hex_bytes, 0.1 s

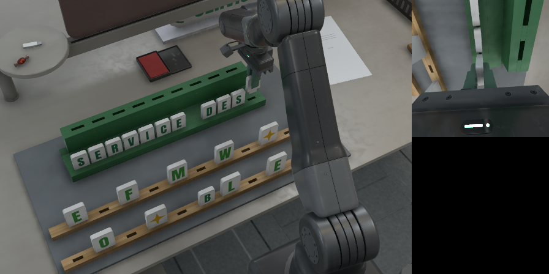R 132 1115 1085, 0 100 -1, -46 1 89, 11. Base. Camera 1223, 0 78 62, 100 0 0

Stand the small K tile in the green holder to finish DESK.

7FF7FF839800800800FFF800800800
